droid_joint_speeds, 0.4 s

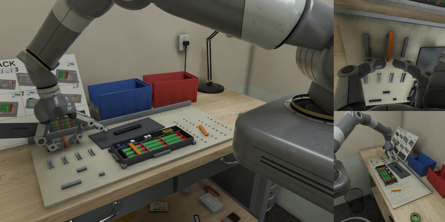R joints -46 65 -28 66 4 69 93, 656 319 26, -1 -13 -99, -6 -99 13, 14, tips 0 -20 157, 30 123 159, 0 18 160, -30 124 157. Torso joints 835. Base. Camera -79 515 436, 71 -59 -39, -64 -77 1

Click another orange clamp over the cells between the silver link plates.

[0.01, 0.03, 0.01, -0.01, 0.01, -0.02, 0.01, 0.90, 0.000, 0.000, 0.000, 0.000, 0.000, 0.000, 0.000, 0.000, 0.000, 0.000, 0.000, 0.000, 0.000, 0.000, 0.000, 0.000]
